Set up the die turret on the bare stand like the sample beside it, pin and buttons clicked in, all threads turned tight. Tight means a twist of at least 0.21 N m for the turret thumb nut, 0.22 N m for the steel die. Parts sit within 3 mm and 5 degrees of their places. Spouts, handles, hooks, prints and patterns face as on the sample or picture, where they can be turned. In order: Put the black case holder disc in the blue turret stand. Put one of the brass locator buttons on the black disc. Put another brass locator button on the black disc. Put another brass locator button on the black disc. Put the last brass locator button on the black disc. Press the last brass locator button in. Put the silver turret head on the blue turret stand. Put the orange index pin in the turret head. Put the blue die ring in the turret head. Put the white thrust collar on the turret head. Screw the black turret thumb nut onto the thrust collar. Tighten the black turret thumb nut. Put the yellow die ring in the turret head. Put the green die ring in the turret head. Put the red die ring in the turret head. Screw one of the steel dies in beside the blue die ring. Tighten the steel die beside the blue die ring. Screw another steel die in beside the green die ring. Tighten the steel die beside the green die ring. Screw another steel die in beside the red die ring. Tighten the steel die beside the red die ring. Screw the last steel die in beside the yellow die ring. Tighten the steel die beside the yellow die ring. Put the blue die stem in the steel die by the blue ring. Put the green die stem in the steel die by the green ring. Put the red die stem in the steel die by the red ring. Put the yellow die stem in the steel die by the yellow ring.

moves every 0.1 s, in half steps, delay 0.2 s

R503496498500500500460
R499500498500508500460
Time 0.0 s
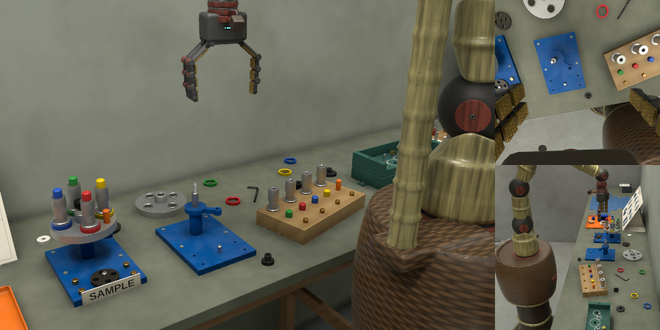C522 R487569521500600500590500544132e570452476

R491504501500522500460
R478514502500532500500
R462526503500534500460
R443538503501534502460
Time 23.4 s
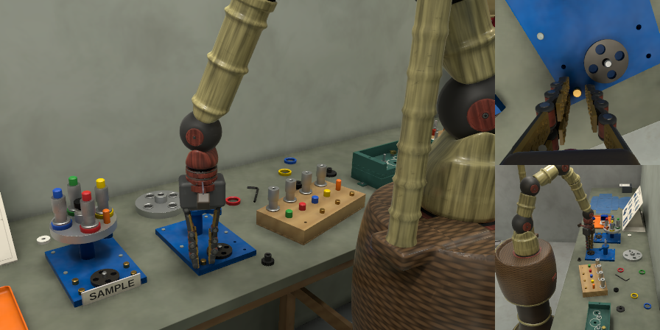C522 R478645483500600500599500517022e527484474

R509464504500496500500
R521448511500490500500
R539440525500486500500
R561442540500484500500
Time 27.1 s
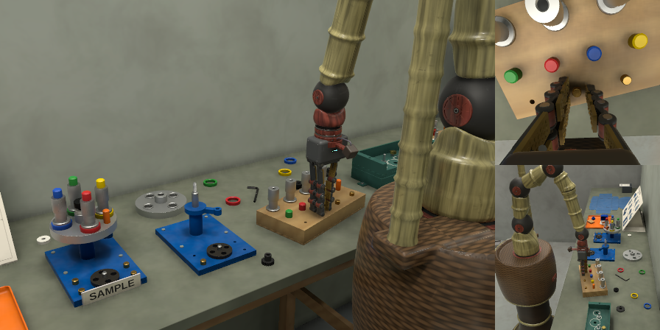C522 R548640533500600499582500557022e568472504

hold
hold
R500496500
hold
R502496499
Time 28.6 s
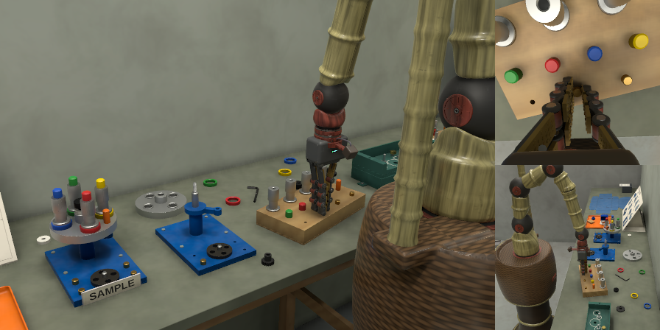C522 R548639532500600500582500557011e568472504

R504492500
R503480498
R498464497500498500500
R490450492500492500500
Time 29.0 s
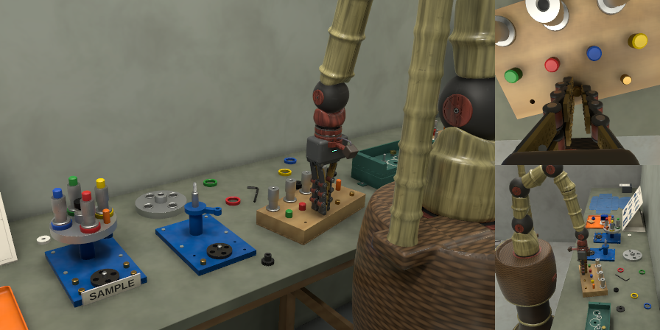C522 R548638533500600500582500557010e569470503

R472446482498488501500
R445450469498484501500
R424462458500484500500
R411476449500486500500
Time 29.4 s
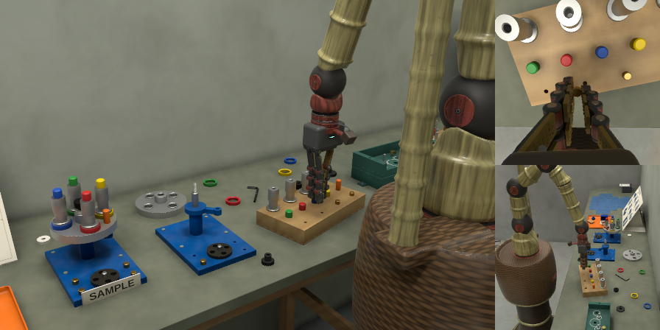C522 R541628529500600500577500564010e571464494

R406488448498486501500
R405496446497488502500
R405500446497490502500
R405502446498490504500
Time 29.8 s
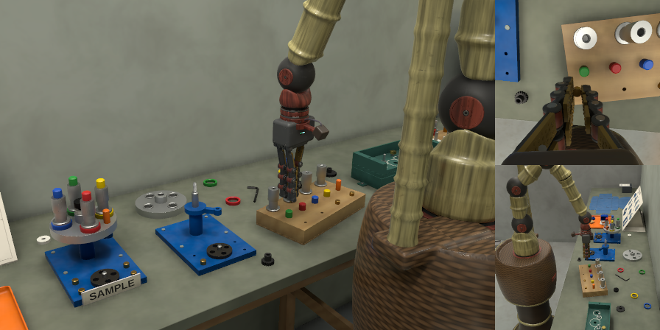C522 R522625518501600500570499571010e562464488

R405504446499488503500
R407506445499488503500
R405508446498490501500
R405512446497490502500
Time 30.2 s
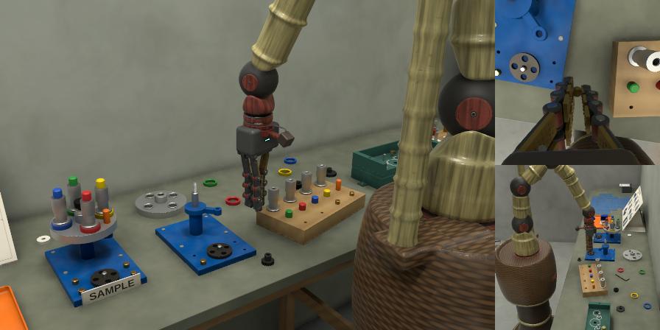C522 R504626509501600500565499576010e554466484

R406520448498488501500
R409528449499486503500
R422538455499484503500
R441550466499484503500
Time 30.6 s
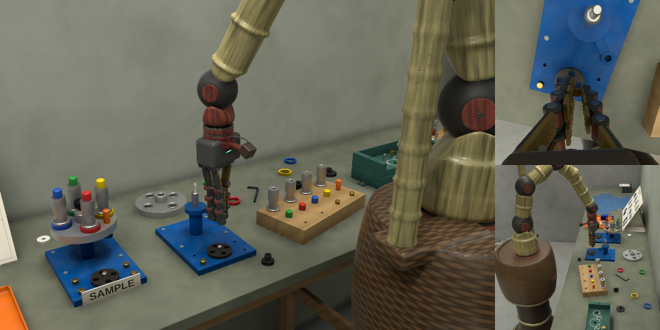C522 R481630496501600500558499582010e538474479

R466550479499486503500
R486540490499492503500
R498522497499496503500
hold
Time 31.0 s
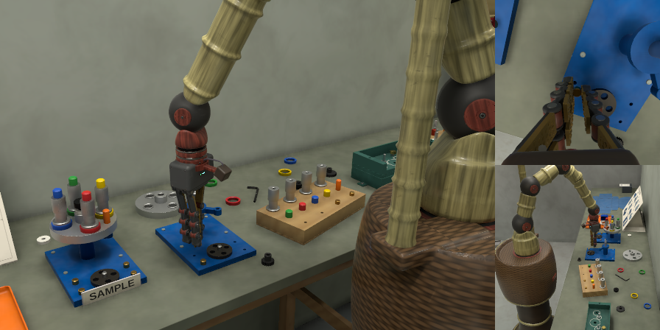C522 R472640491501600500550500587010e528483478

R504500500
hold
hold
hold
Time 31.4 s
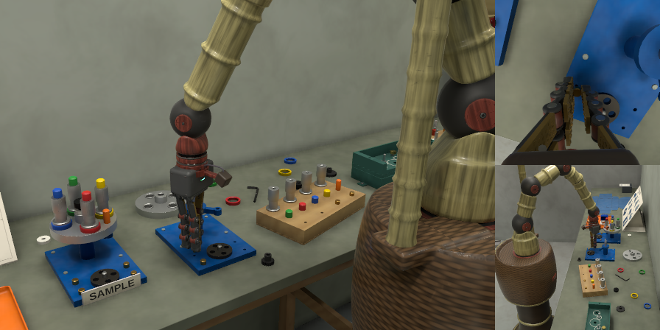C522 R472641491500600500549500587010e528483478

R502502499
R501506497
R501508497
R502508499
R506508498
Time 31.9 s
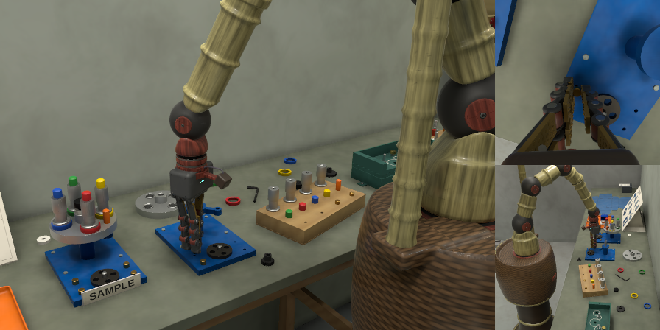C522 R472643491500600500549500587010e526485478

R511506498
R511508498
R508506497
R508506497
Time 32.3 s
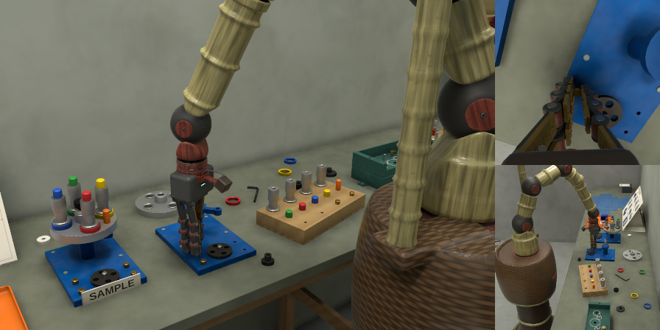C522 R472644491499600500549500587010e526485478

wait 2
R508508497
R508514497
R508518497
R508518497
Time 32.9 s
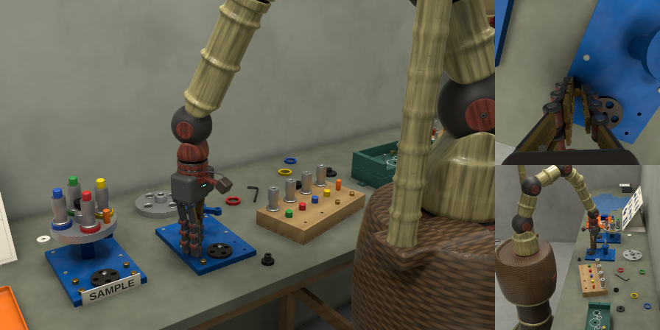C522 R472645491499600500549500587010e526486478

R509514499499500498500
hold
hold
R506504498
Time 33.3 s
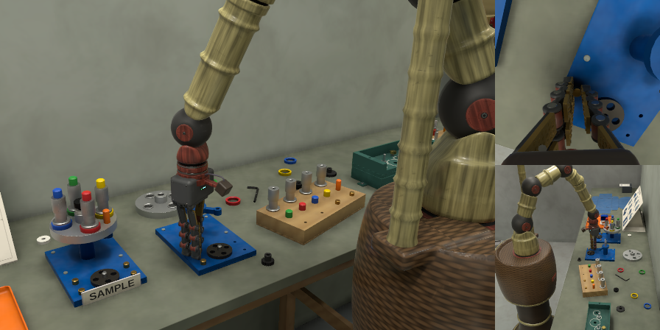C522 R472646491499600500549501587010e525487478

R502496499
R502494499
hold
hold
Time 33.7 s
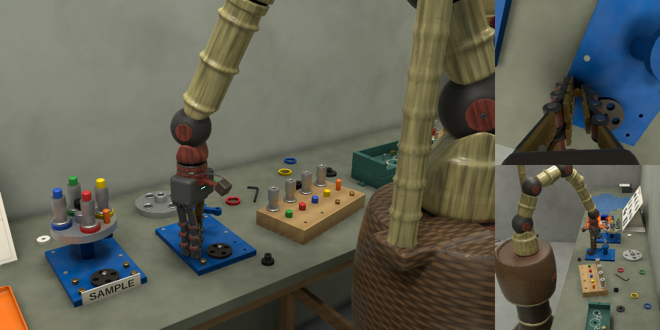C522 R472646491500600499549500587010e525487478

R503494501500500500512
hold
hold
hold
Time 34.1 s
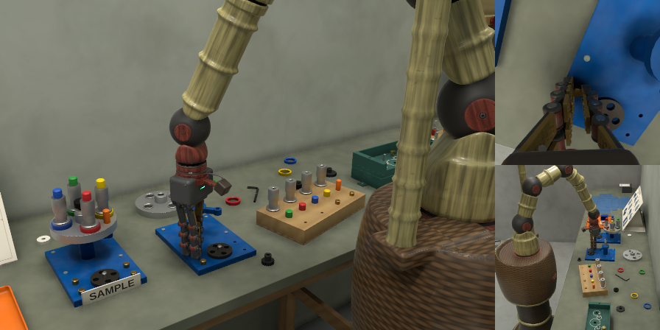C522 R472646491501600499549500587010e525487478

hold
hold
hold
hold
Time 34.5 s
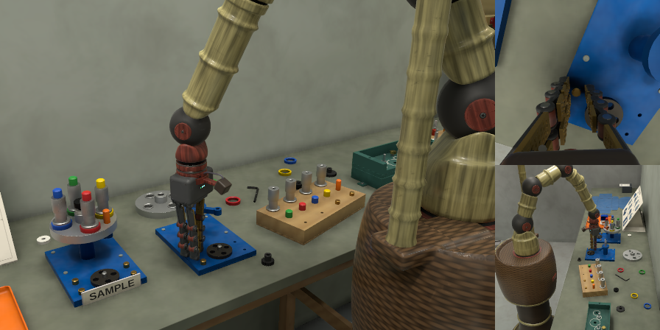C522 R472645491500600499549500587022e525486478

R503490498
R503478498
R509462504
R522446512
R545438526
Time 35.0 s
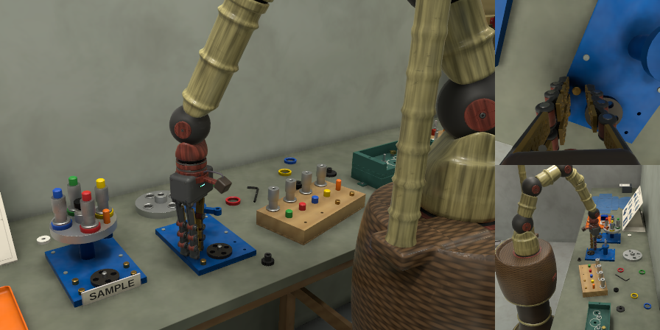C522 R472643491500600499549500587022e527484478

R569442539
R586454550500500500500
R593466555
R594474556
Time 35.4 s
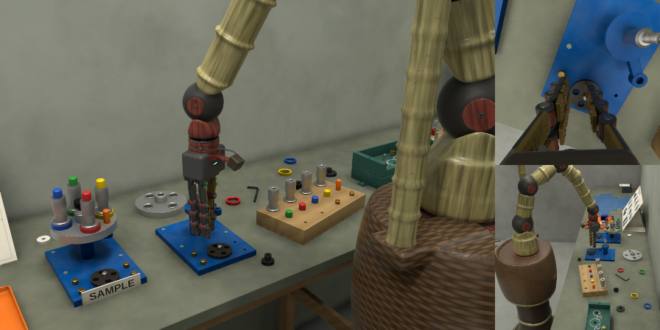C522 R483632498500600499549501587022e540474481

R594482556
R596484558
R598486559
R600486558
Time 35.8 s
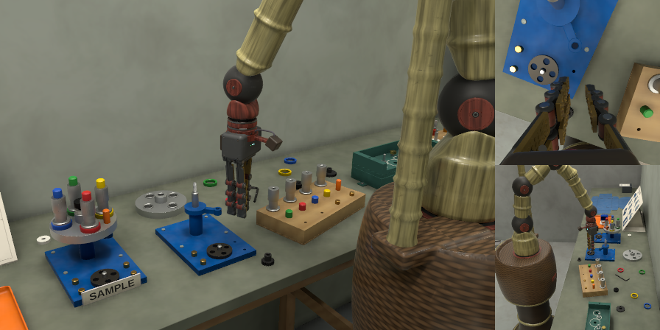C522 R500627508499600499549501587022e550469484

R599488556
R597488557
R597488560
R597490560
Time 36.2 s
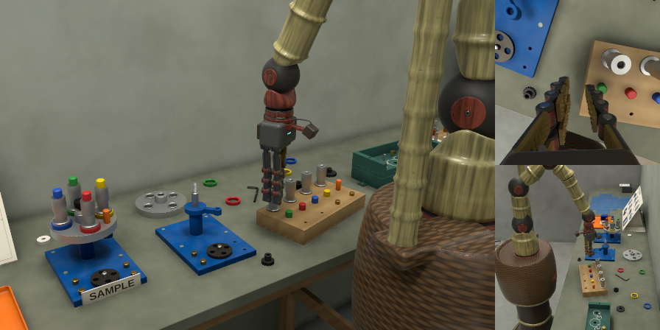C522 R522624522499600499549502587022e565464490

R598494559
R598502559
R597510557
R586522550
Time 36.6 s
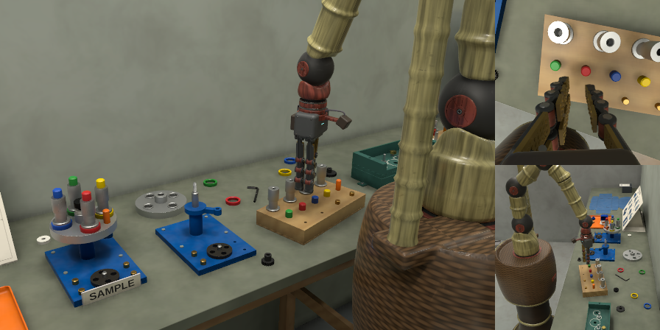C522 R542623535499600499549502587022e575463495

R568536540
R544542524
R521536511
R507524503502498499500
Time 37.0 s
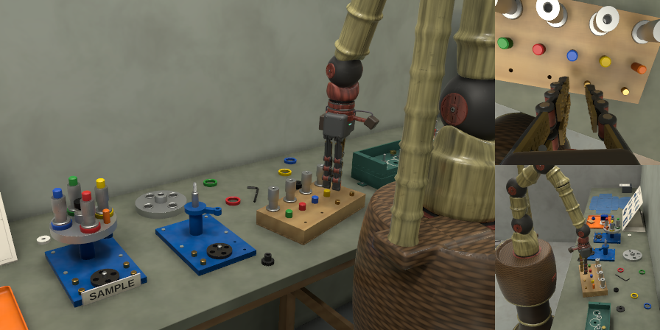C522 R558629544499600499549502587022e579467504

hold
R502500499
hold
hold
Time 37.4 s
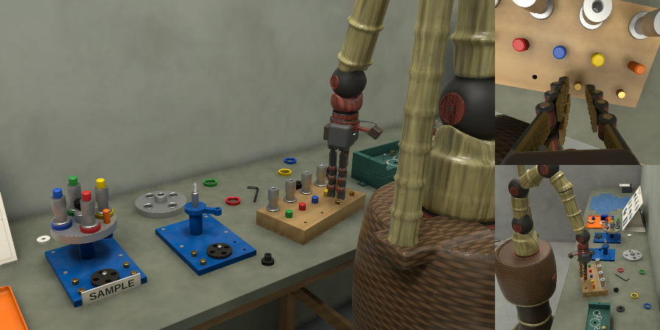C522 R559634545500600499548501588022e578469507

R503508501
R503520501
R503524501
R503522501
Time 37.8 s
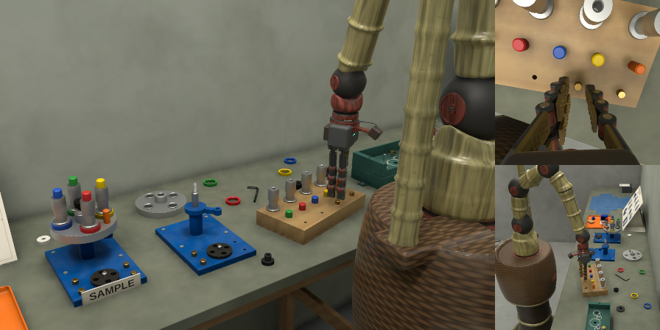C522 R560635545500600499548501587022e577471508

hold
R503502498
R502496499
hold
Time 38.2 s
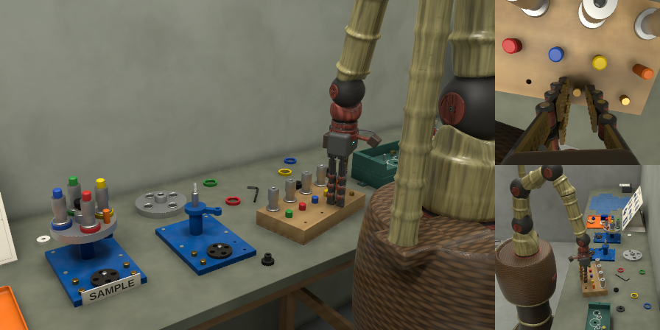C522 R560639545500600499548501587022e576473511

R502498499500500500478
hold
hold
hold
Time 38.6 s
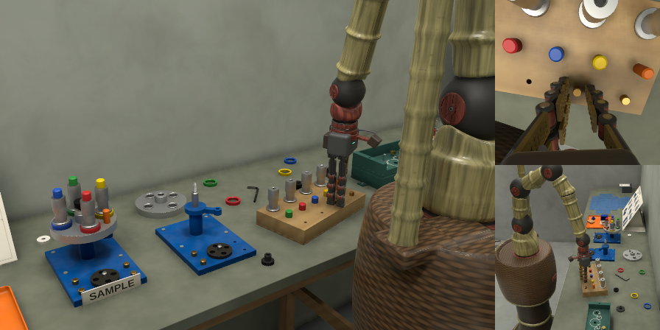C522 R560639545500600499548501587022e576473511

R502496499
hold
hold
hold
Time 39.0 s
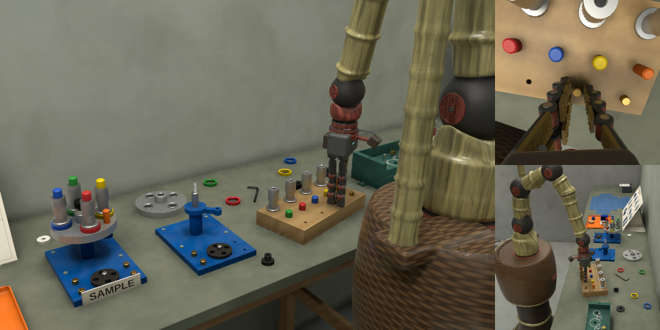C522 R560639545500600499548501587011e576473511

hold
hold
R502494499
R502486499
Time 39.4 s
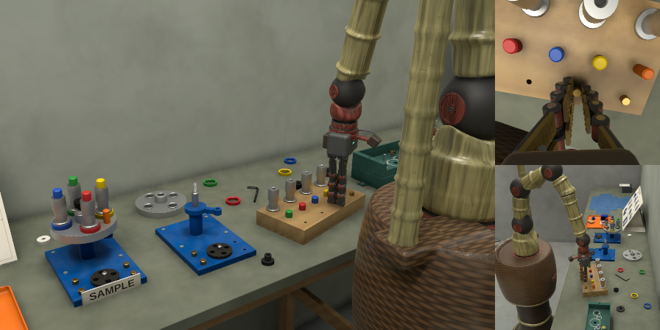C522 R560639545500600499548501587010e576473511

R502472499
R496456493500492500500
R485446484500484500500
R461446468500478500500
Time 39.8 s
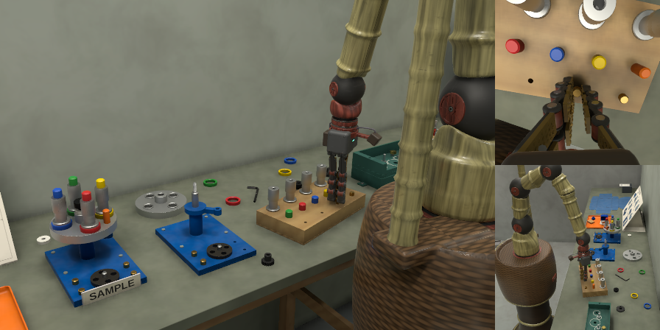C522 R559636545500600499548501588010e578469507

R439456451500476500500
R423472437500476500500
R415484433498478501500
R413492429497480502500
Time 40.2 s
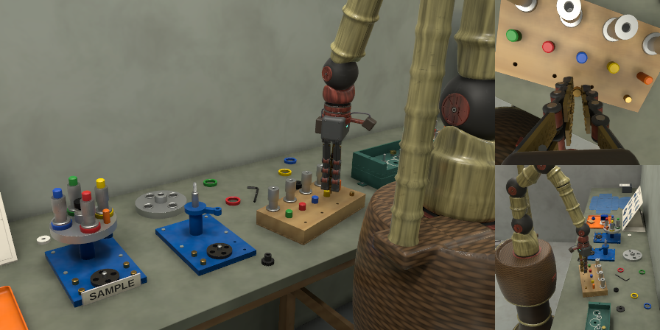C522 R550626538501600500533499594010e575464495

R413498429497482502500
R413504429498482504500
R415508428498482504500
R416510430498482504500
